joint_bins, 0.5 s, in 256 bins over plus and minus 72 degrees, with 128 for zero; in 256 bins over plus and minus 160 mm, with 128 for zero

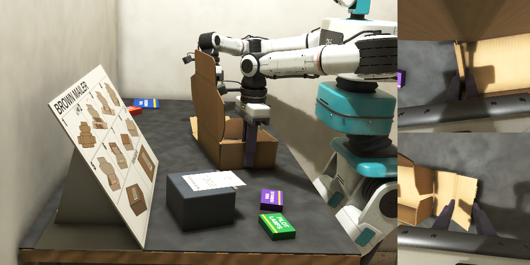R joints 78 29 -74 85 91 -88 43, 502 -72 898, -5 29 -96, 19 -94 -29, 47. L joints 102 59 -110 110 -87 79 -118, 429 282 873, 0 0 -100, 21 -98 0, 9. Torso joints 331. Camera 623 1323 1282, -5 -95 -30, -100 4 4

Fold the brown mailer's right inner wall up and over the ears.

139 116 127 125 131 120 139 91 128 128 128 128 128 128 128 0 129
